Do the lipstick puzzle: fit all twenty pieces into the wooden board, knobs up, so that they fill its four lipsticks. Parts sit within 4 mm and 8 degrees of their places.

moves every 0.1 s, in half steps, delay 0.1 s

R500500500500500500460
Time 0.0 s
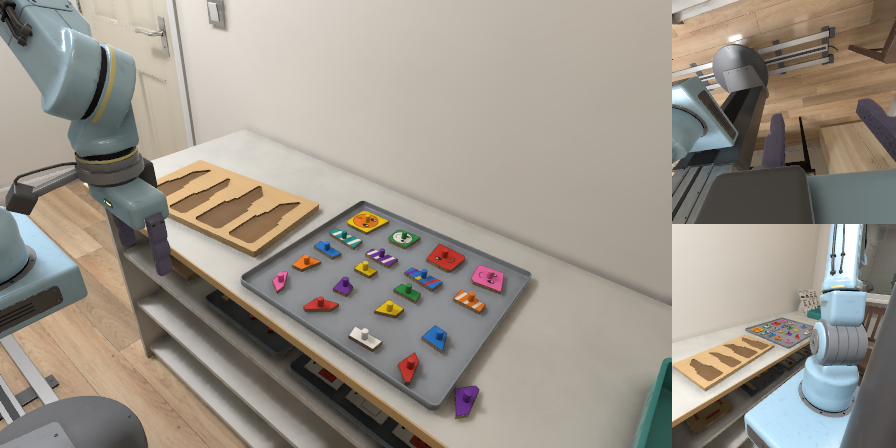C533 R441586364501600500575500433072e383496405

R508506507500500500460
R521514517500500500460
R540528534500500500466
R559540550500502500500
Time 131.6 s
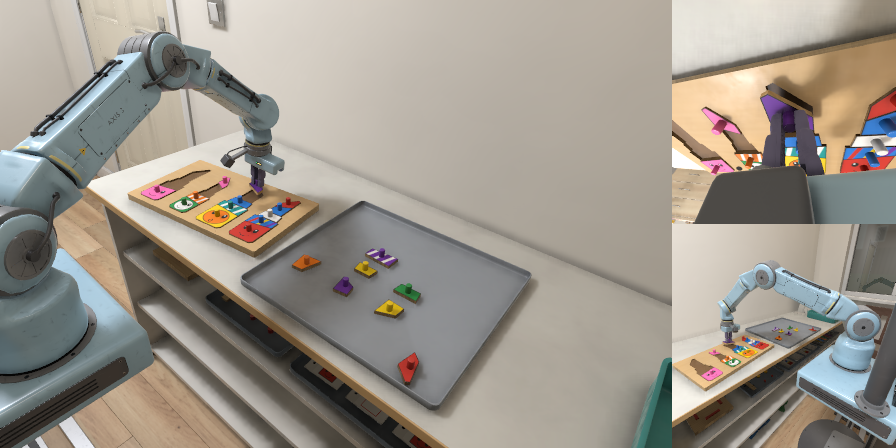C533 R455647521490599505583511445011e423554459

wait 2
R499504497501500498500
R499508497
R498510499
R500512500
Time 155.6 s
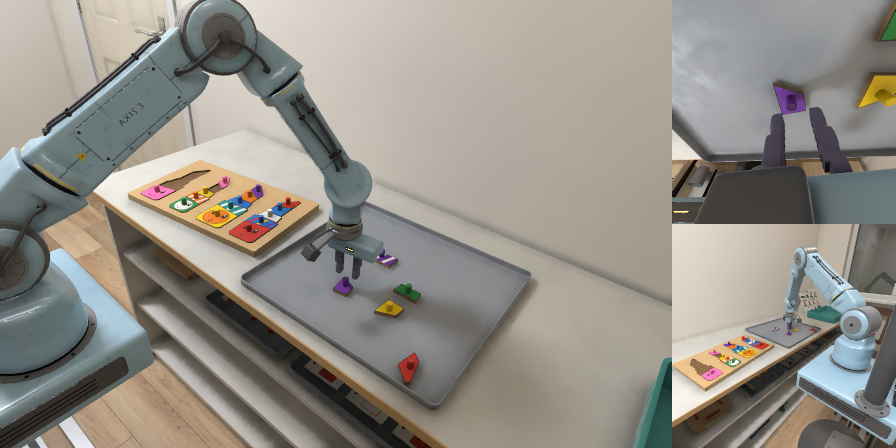C533 R513647428500600500585500448026e462533416

R501530503
R500526500500500500495
R501520498
R503514497
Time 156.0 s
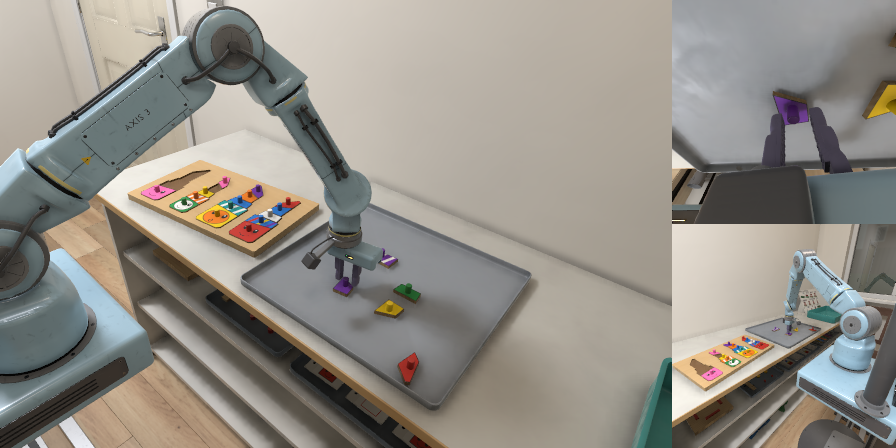C533 R513653429500600500585500448024e465537417

R503508499
hold
R500500500
R500500500500500500479
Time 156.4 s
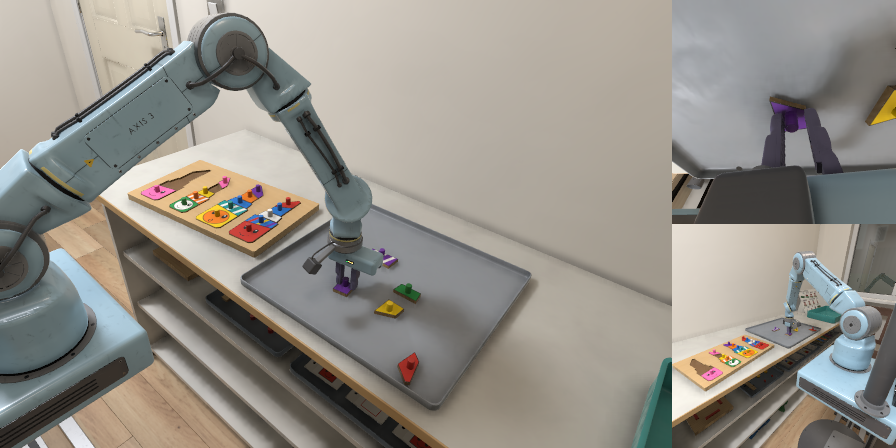C533 R513655428500600500585500448021e466538417

hold
R500500500
hold
hold
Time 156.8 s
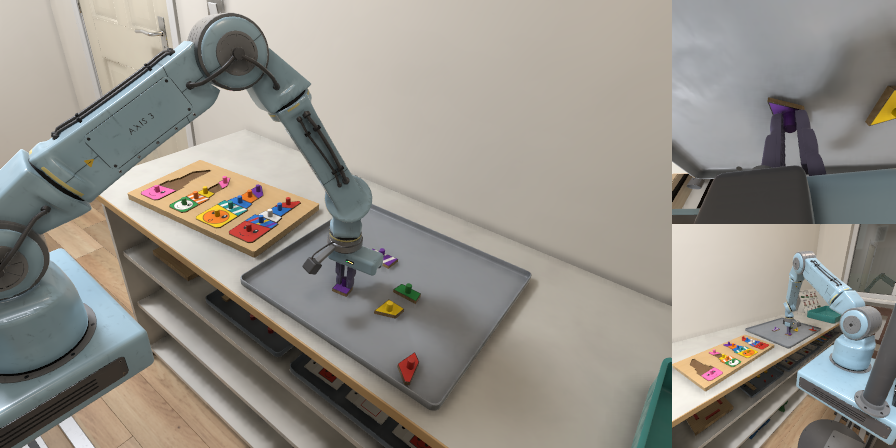C533 R513655428500600500585500448012e466538417

hold
hold
hold
R500476500
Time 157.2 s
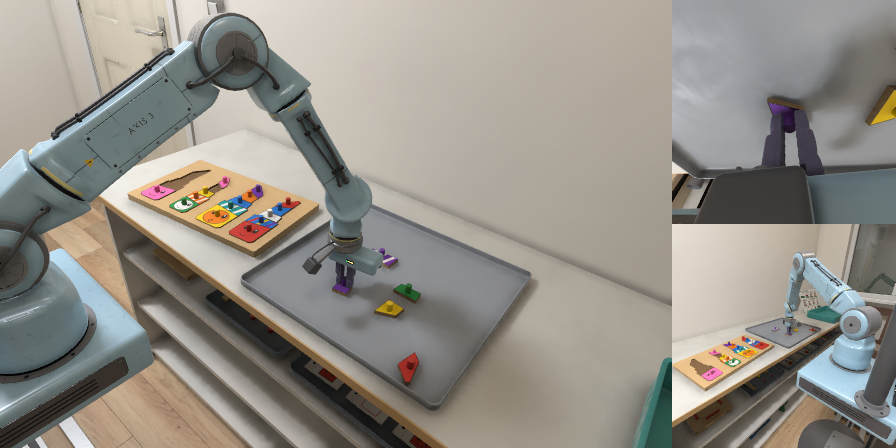C533 R513655428500600500585500448011e466538417

R499452504
R484438517
R466440536499500502500
R442454565501500503500
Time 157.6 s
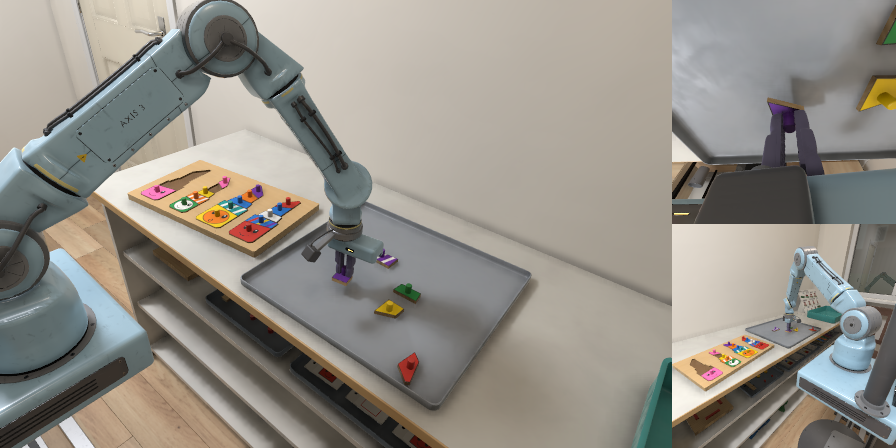C533 R512646430500600500585500448011e462533417

R423474585503502503500
R412490596502502505500
R409498597e439496555
R411502598503502503500e439500555
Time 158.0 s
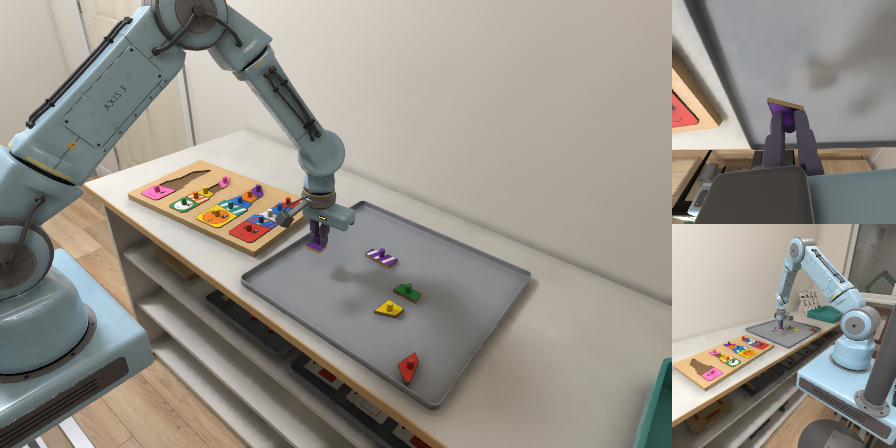C533 R496639447498600502585503447011e450527424

R411500598503502503500
R412500596503502503500
R411500598503502503500
R411500598
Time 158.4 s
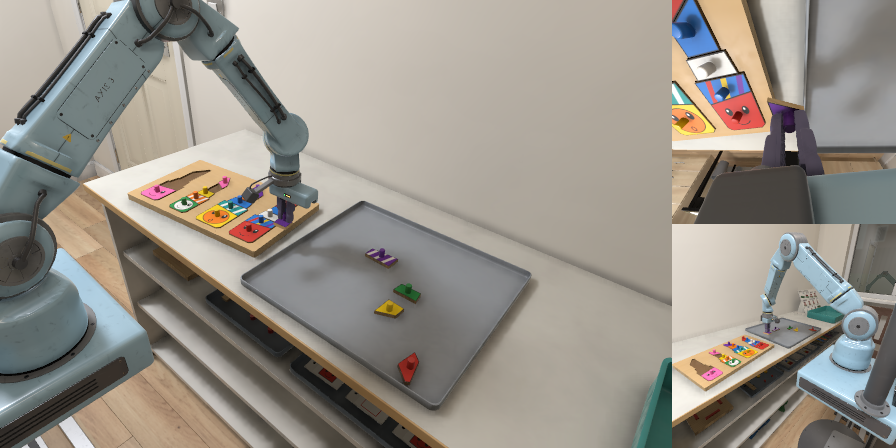C533 R477639468495600504584506446011e436527436

R411500598501500503500
R409502597502502505500
R412500596
R411500598503502503500
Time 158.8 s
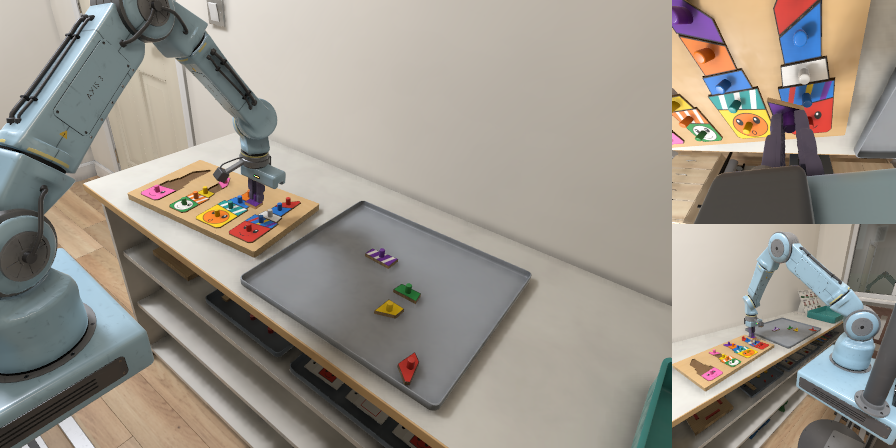C533 R457639490493600505583509445011e424530445

R411500598503502503500
R412502596503502503500e443538540
R415504593503500503500e444542538
R428512577503500503500
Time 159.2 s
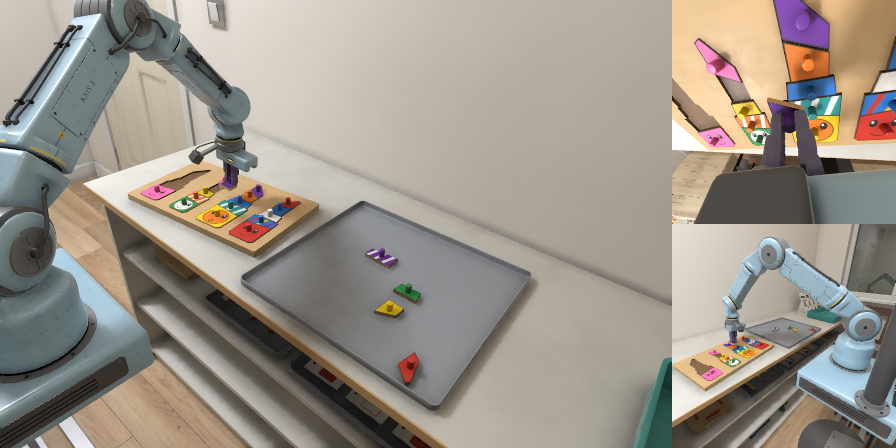C533 R438639511490599506582512444011e411537454

R447522556
R472532532
R491536512
R502522501
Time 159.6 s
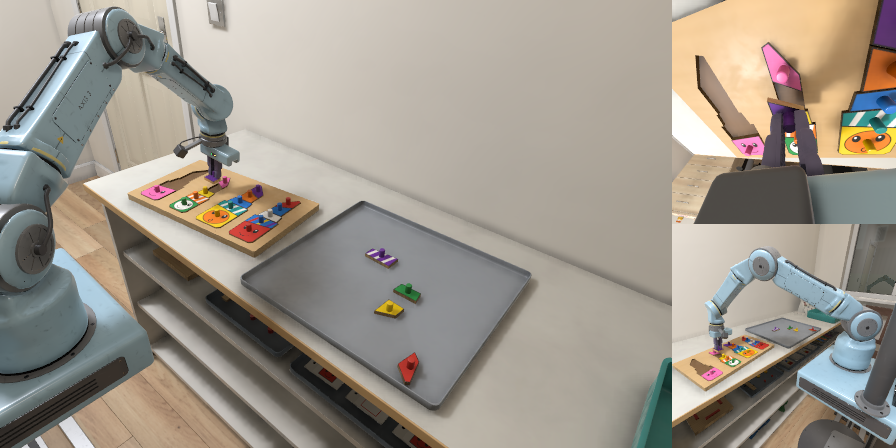C533 R426644524489599507582513444011e404546460

hold
R499500497
hold
R500500500
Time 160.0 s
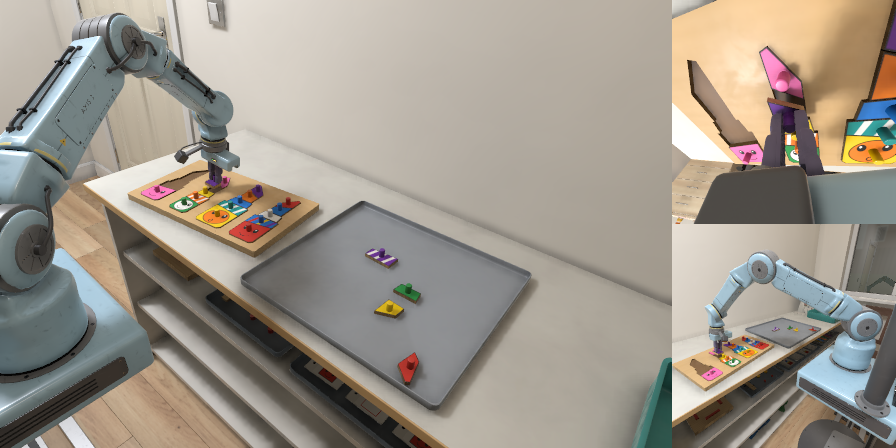C533 R426647524489599508582513444011e405548461

R500504500502502501500
R500510500
R500512500
R500510500
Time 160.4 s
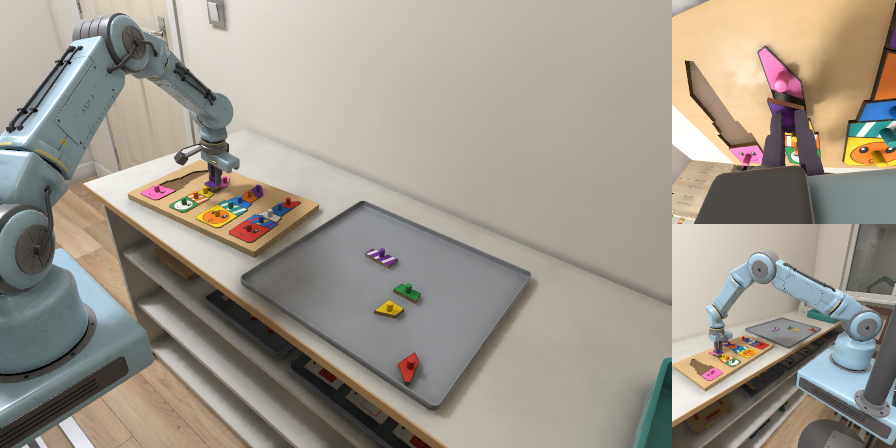C533 R426648524489599509581514444011e405548461

R501510498
R501510498
R503508499
R503506499499500497500
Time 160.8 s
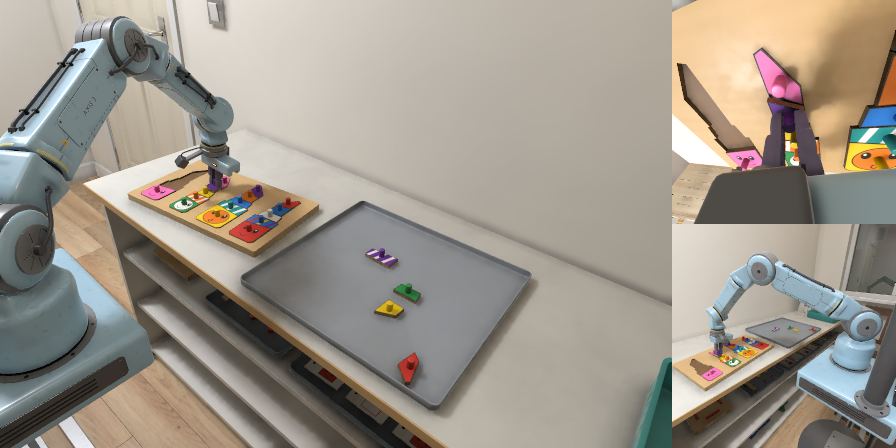C533 R426650524489599509581514444011e406549461

R500506500493500491500
R498508499489500485500
R498510499490500483500
R500506500494500489500
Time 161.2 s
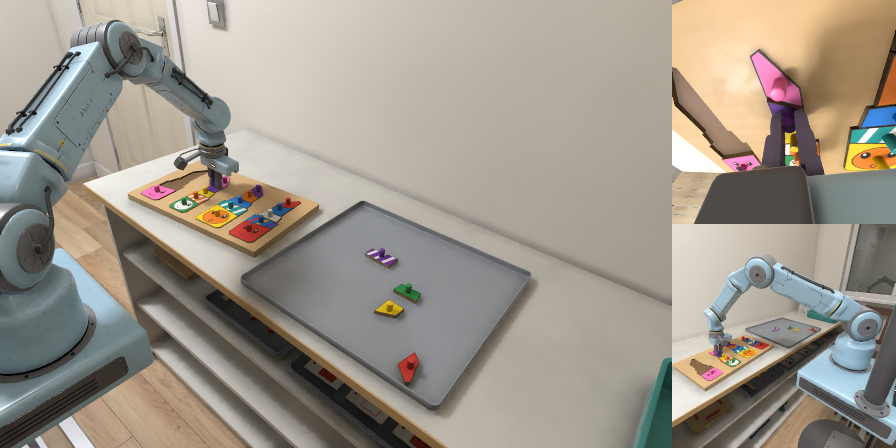C533 R426652524495600504582507443011e401552463

hold
hold
R499502502500500500515
R497502503
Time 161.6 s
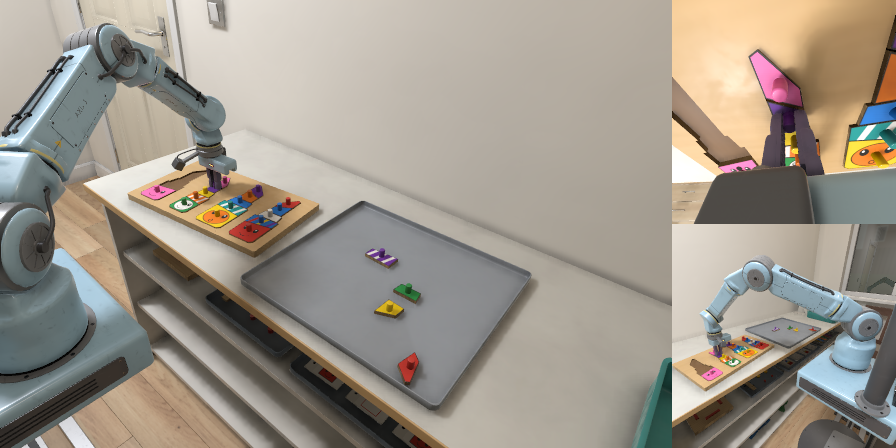C533 R426652524500600501582501443011e398553464

hold
hold
hold
hold
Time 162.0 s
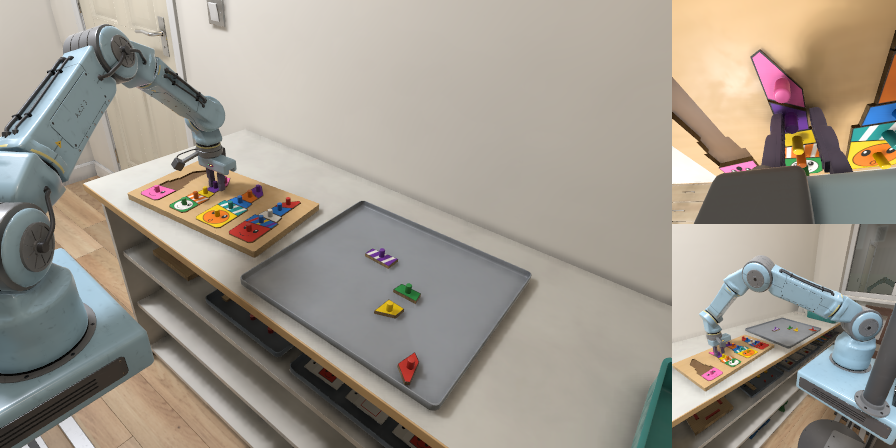C533 R425652524500600501582501443026e398554464

hold
R497472501
R502448501500504500500
R528444483500522500500
R561458462500542500500
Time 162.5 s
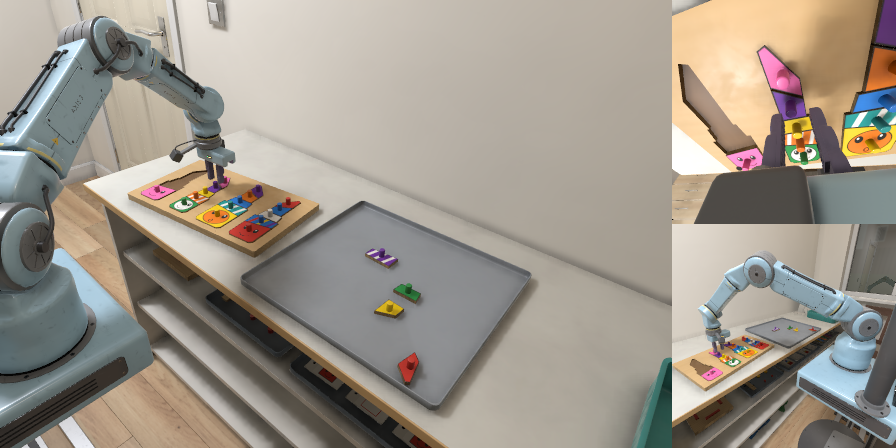C533 R426645524500600501580501441026e397550462

R590476443500564500500
R601492435500578500500
R610500430500584500500e533492492
R611498428500584500500
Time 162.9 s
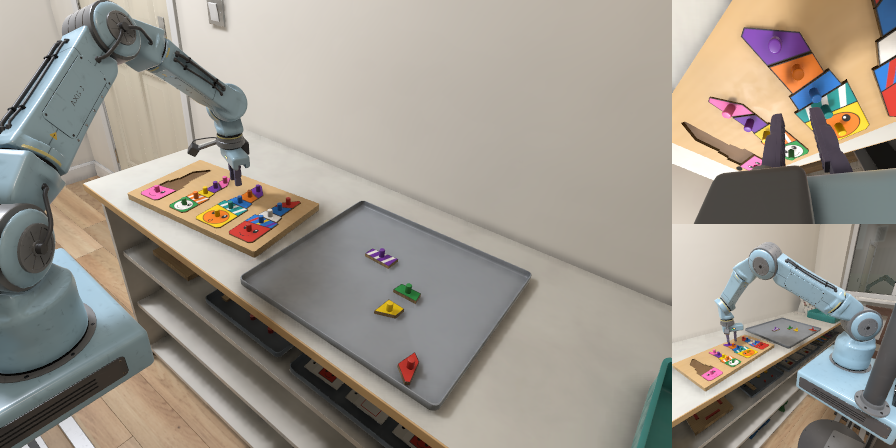C533 R445641511500600501542501409026e403544459

R610500430498584499500
R609500432497584501500
R610500430499584502500
R611500428500584500500
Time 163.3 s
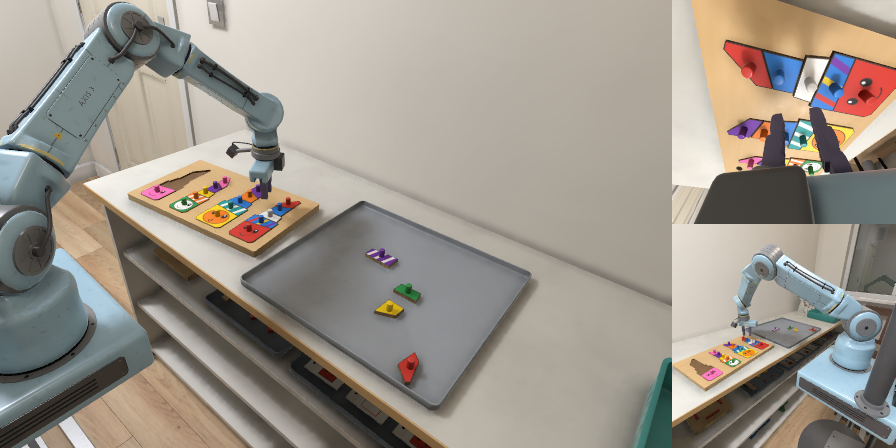C533 R469641496500600500478500402026e412544457

R610502430500582500500
R609500432500582500500e555532498
R610500430498584499500
R607500433498584499500
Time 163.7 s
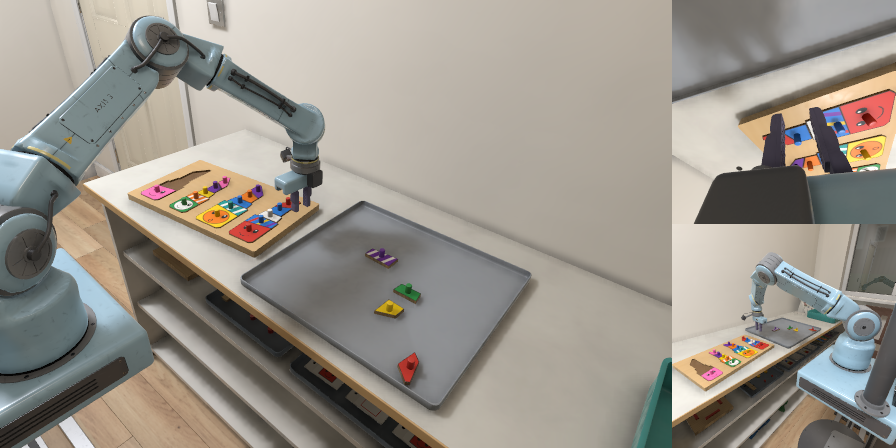C533 R494641480500600500424500434026e425549456

R609500432501584498500
R610500430501584498500
R610502430500584500500
R607504433500584500500
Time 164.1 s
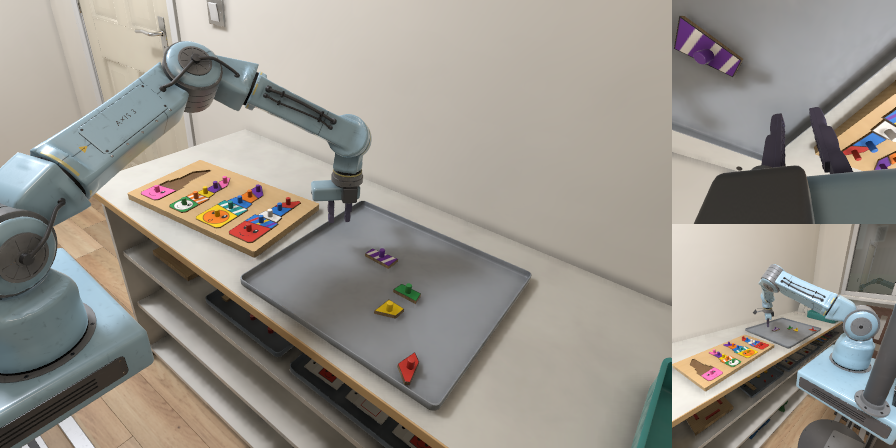C533 R518641465500600500400500493026e440559453

R594510438501582498500
R577518449501580498500
R549528468501570498500
R526534484501554498500
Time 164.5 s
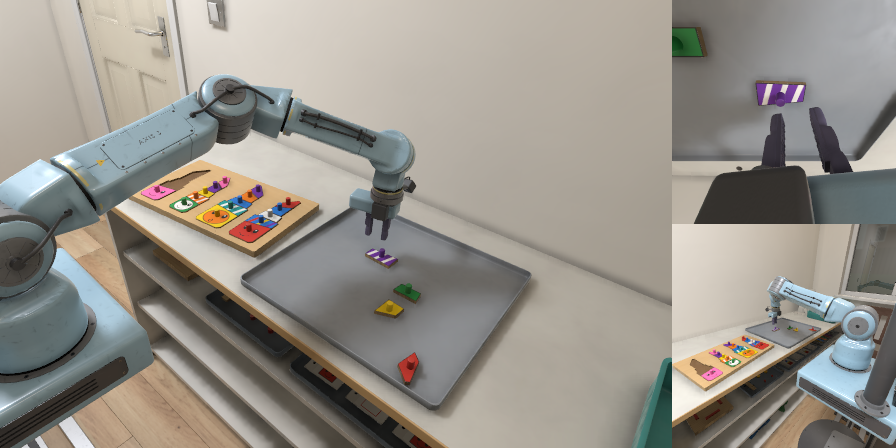C533 R537643452499600500415500552026e457570446

R508522497501530498500
hold
hold
hold
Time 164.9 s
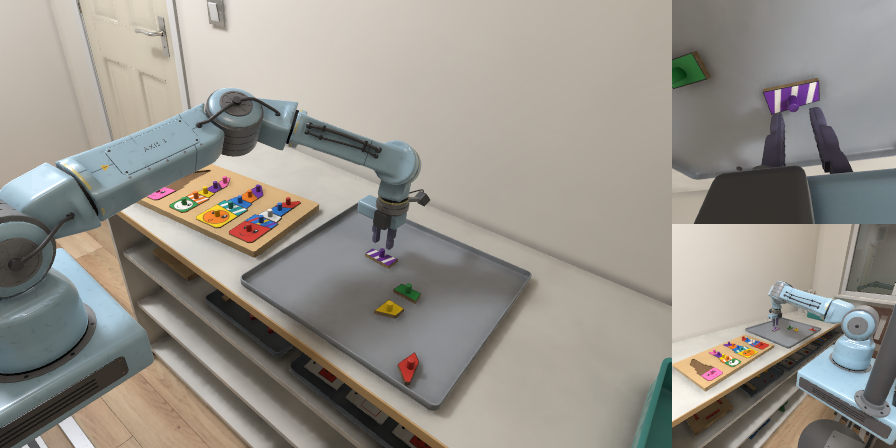C533 R538647451500600500426500567026e460576445

hold
hold
R500512500
R498524499e500520504
R498530499
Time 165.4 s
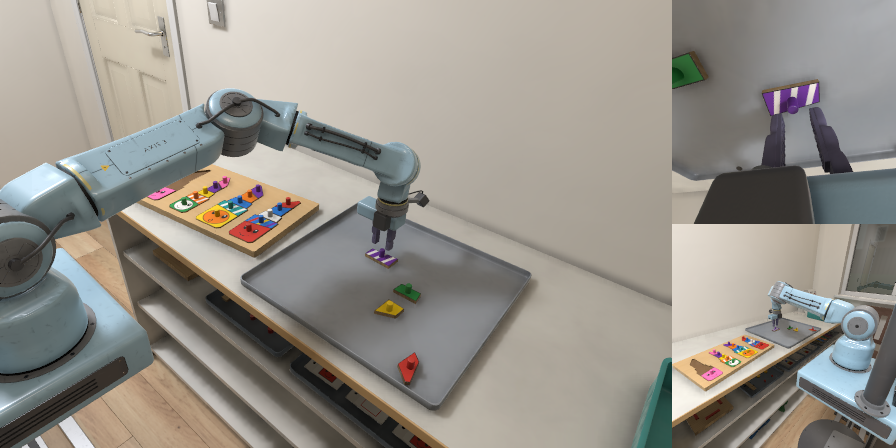C533 R538649451500600500426500567026e459576445

R497526501500500500495
R497520501
R497514503
R499506504
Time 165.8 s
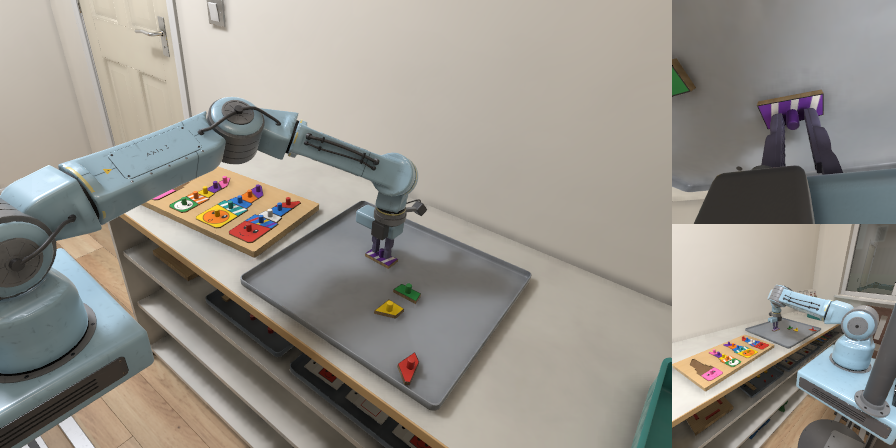C533 R538654452500600500426500567021e459580446

R499502502
hold
R500500500500500500479
hold
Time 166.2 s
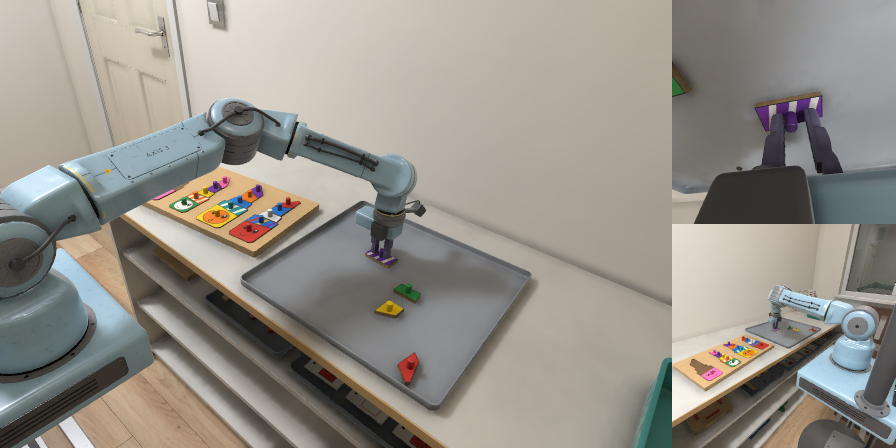C533 R538655452500600500426500567021e459581446

hold
hold
hold
hold
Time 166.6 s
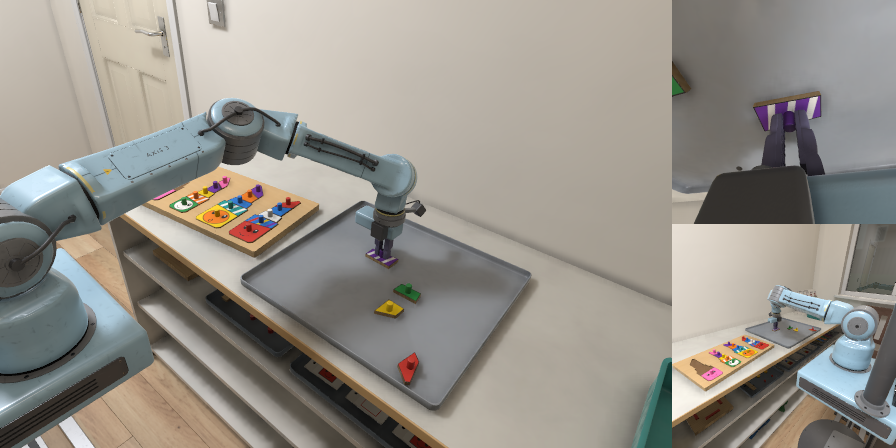C533 R538654452500600500426500567011e459581446

hold
hold
R500476500
R497452501500496500500
R478436511498480499500
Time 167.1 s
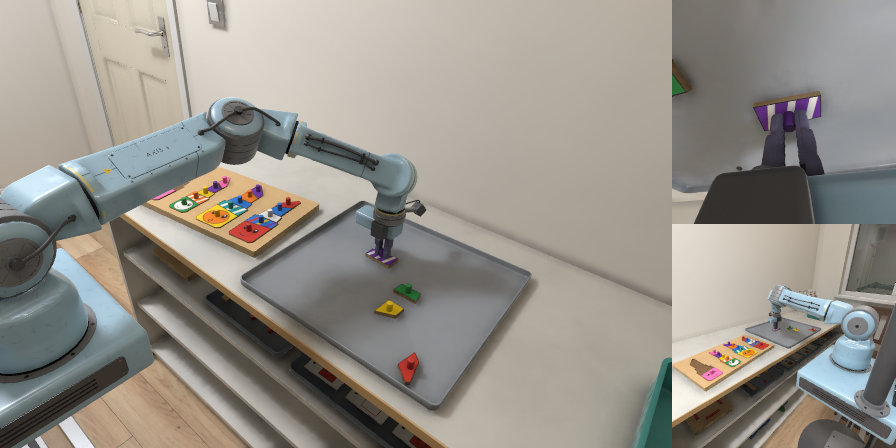C533 R538653452500600500426500567011e459579446

R452440524497462501500
R418454543498442499500
R394476555498428499500e405438544
R380492562497424501500e400446540
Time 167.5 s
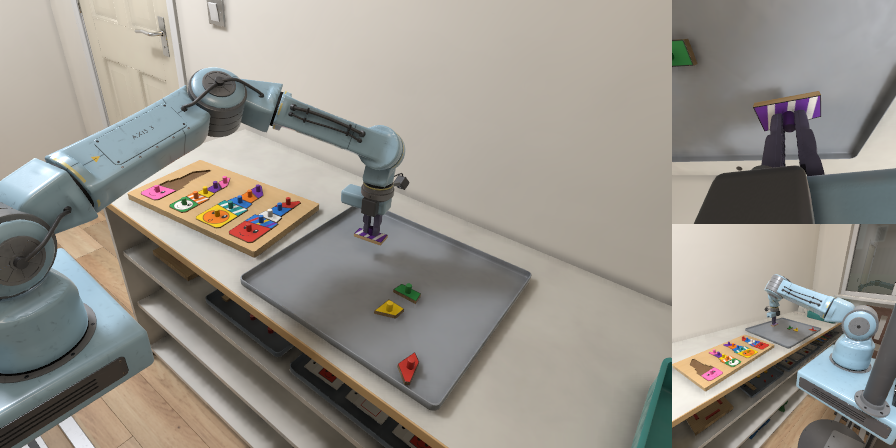C533 R528641457501600500411501545011e449566451

R379498561497422501500e401448531
R378500561497422501500
R379500561497422501500
R379500561496422500500
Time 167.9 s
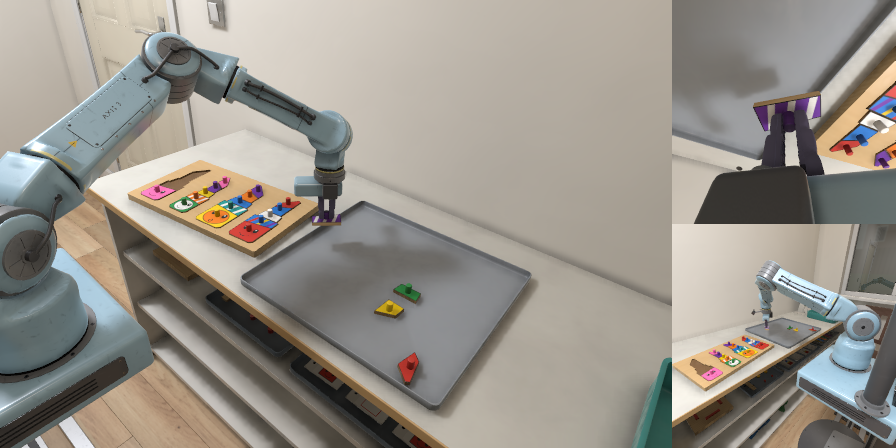C533 R502640470502600499401501488011e428555458

R379500561496422499500
R381500560497424501500
R380500562497422501500
R380500562497422501500
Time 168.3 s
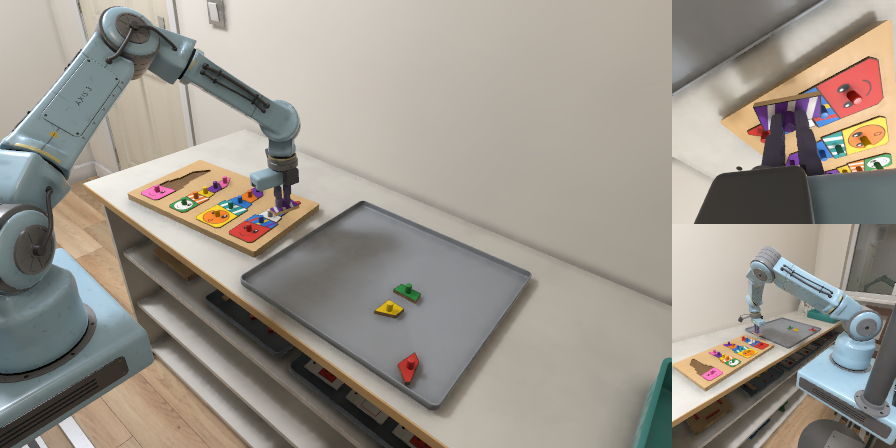C533 R476640484503600498424501435011e410546459

R381500560496424500500e430484498
R381500560496424500500e432488497
R381500560496424500500e439492495
R381500560497424501500e446496496
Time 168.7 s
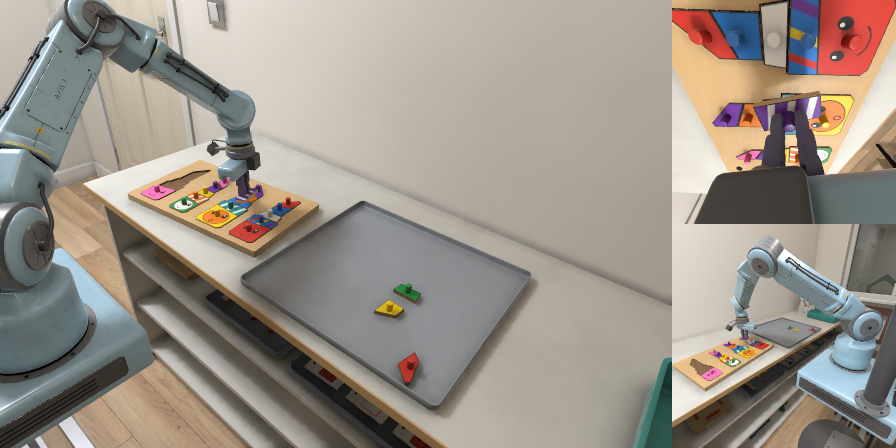C533 R449640497504600497474499404011e395541458

R381500560497424501500
R381500560496424500500
R380500562495424502500
R383500561495424502500
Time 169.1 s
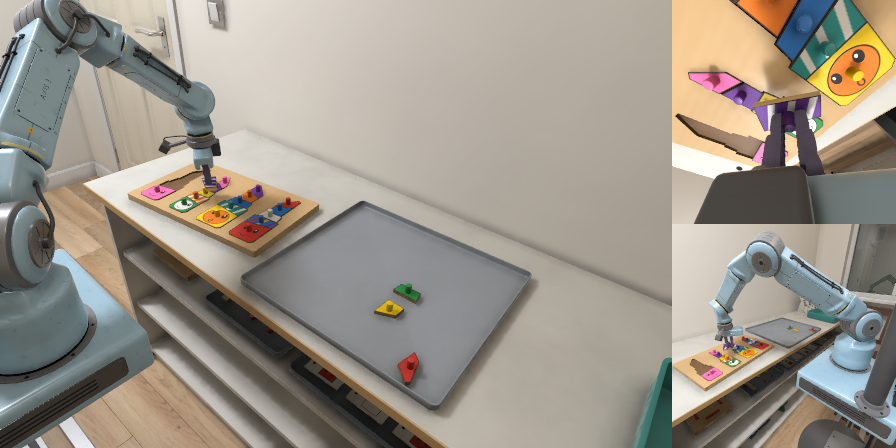C533 R423640510505600497531496405011e384541457

R387504556497426503500
R403514547497436501500
R428524536497452501500
R460534520499474502500
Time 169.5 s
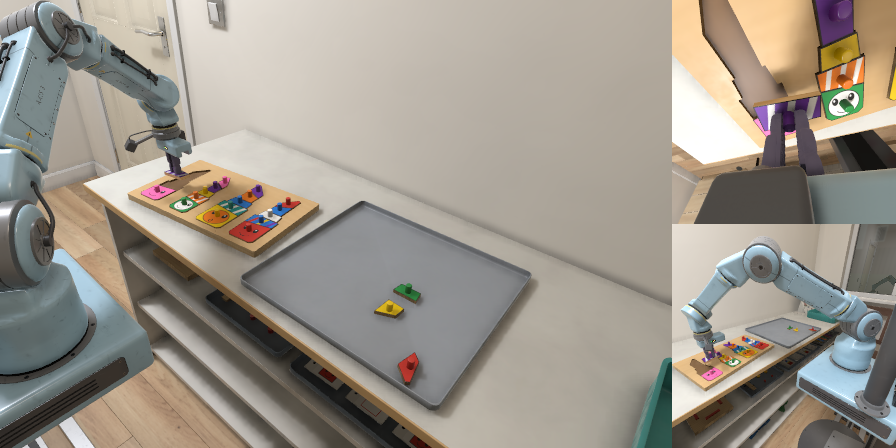C533 R399641522506600497576494435011e377546459

R489536506500492500500
R500522500
hold
R500500500
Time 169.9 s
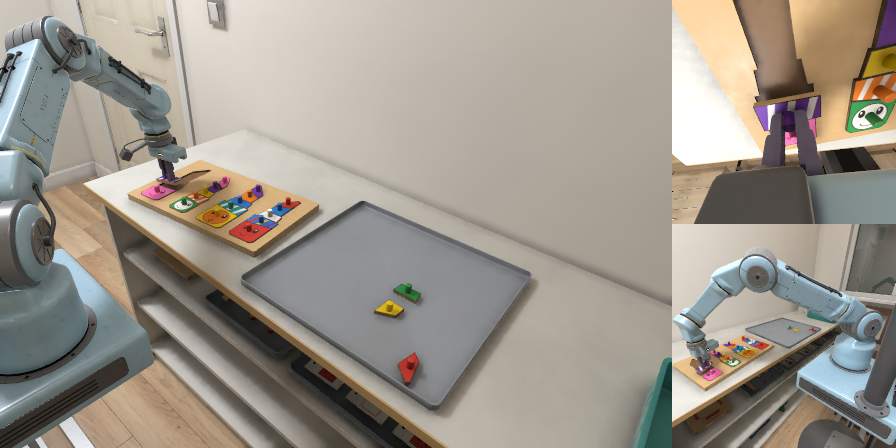C533 R394647525506600497583493445011e375551461

hold
hold
hold
R503502499
R503506499
